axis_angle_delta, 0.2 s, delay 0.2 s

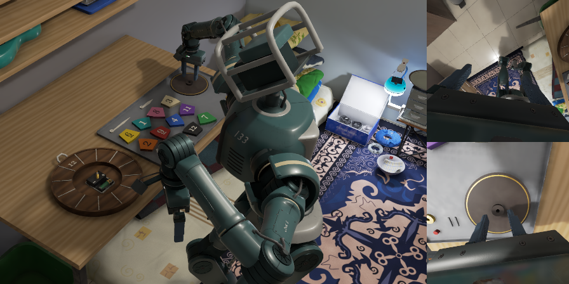R 85 -788 48, -1 -1 -100, 82 -58 0, 41. L 329 259 387, 0 0 -100, 0 -100 0, 110. Base. Camera 495 1154 1412, -20 -73 -65, -98 21 6

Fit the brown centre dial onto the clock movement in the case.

right position: 0.0 0.0 -0.6; rotation: -0.69 0.65 0.31 0.3
left position: 0.0 0.0 0.0
base: 0.0 0.0 0.0
